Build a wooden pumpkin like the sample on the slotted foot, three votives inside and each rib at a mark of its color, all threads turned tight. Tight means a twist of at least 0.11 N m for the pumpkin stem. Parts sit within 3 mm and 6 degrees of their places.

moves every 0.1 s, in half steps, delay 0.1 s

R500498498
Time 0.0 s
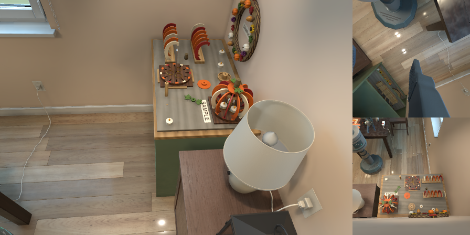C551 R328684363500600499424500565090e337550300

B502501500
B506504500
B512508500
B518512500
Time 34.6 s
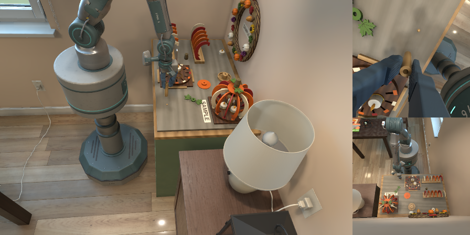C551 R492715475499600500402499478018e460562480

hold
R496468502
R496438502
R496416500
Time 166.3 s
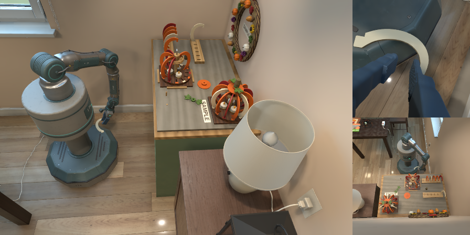C551 R363889547453587484468500595027e396738560

R489496511500482500500
R489496509500482500500
R489498509500482500500
R487498509500482500500
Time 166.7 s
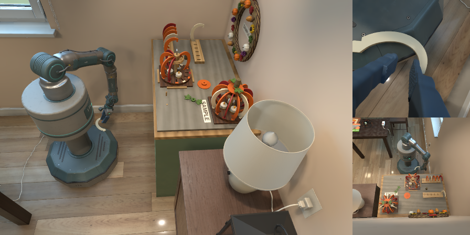C551 R361889550455587478456500590027e391738564

R489498509502484500500
R491498507502486500500
R492498503500490500500
R494498503500494500500
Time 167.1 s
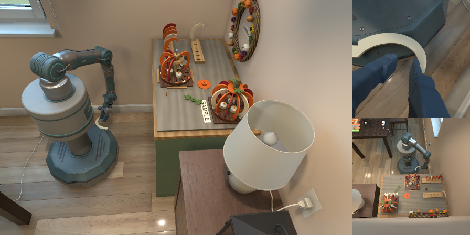C551 R359889551458587473446500584027e385738567

hold
hold
hold
R500496498
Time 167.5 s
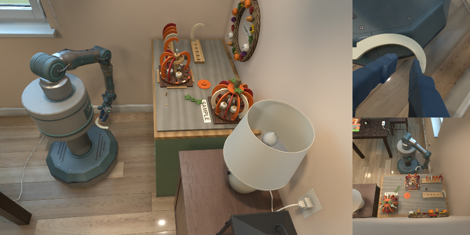C551 R358889552459587472443500582027e384738567

R502494498
R502494496
R502494496
R502490496
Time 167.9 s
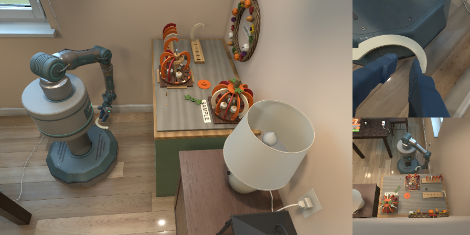C551 R359888551459587472443500582027e385738567

R502488498
R500486500
R500486500500500500504
R498492502502500498500
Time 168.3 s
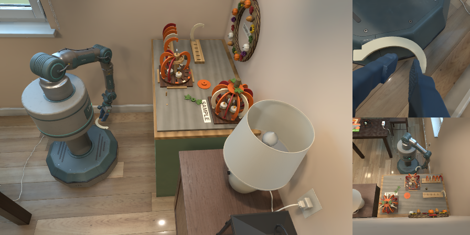C551 R359886551459587472443500582027e385736568

R497496506504500496500
R491498513505500491500
R488498517507500489500
R488498521509500487500
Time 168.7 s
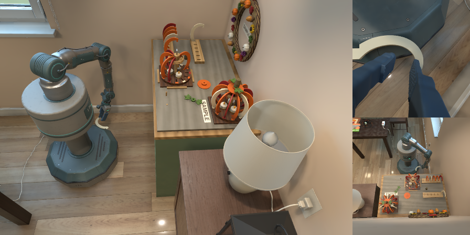C551 R358886553463589475443500582031e384734570

R486498523511502485500
R486500523511502485500
R490500517509500487500
R493500513505500489500
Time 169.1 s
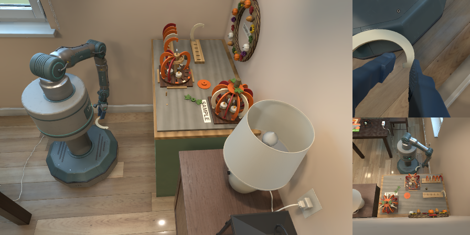C551 R355886558472594482444500583031e376731574

R495500507503500494500
hold
hold
hold
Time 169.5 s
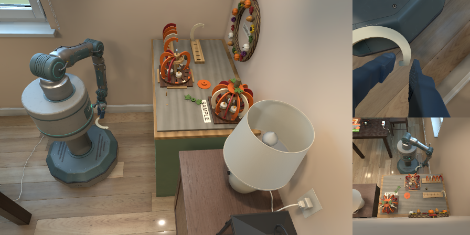C551 R354887559476596483444500583031e372730575

R498502500
R498504500500502500500
R498508500
R498510498
R500512498502500500500
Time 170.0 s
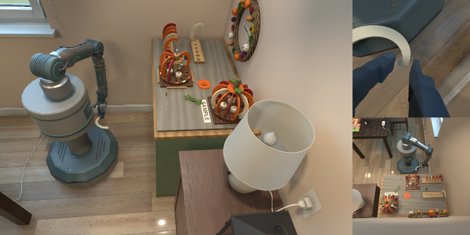C551 R354888560476596484445500583031e372732575

R500514500
R500514500
R500512498
R500510498
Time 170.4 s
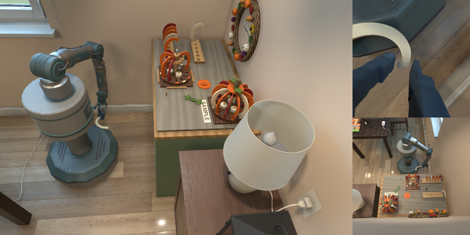C551 R354891560476596484445500583031e371735574

R498508498
R500506500
R500506500
hold
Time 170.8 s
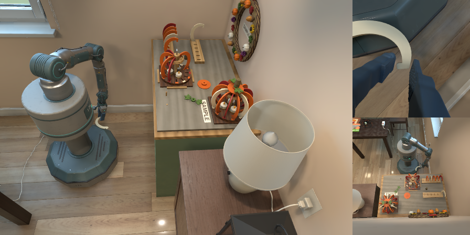C551 R354894559476596484445500583031e371737573

hold
R500498500
hold
hold
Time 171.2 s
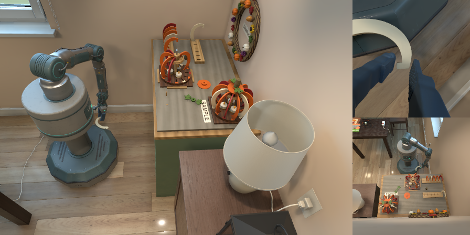C551 R354894560476596484445500583031e371738573

hold
R502500498500500500497
R504500496
R504500496
R502500496
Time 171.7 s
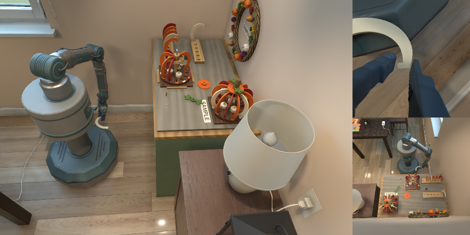C551 R355895559476596484445500583028e372738572

hold
R500498498500500500492
hold
R500498500500500500490
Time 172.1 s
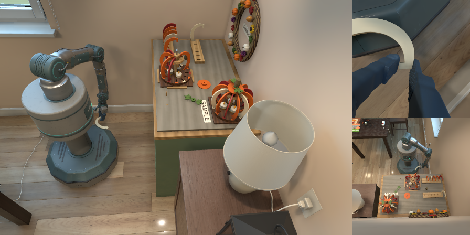C551 R355895559476596484445500583021e372739572

R500498500500500500490
R500496498500500500490
hold
R498498500
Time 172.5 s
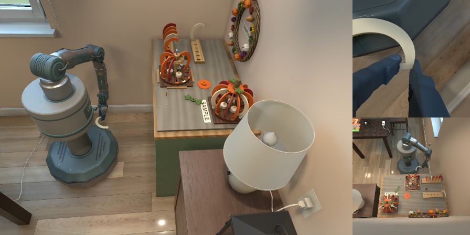C551 R355895559475596484445500583020e372739572

hold
hold
hold
hold
R500494498
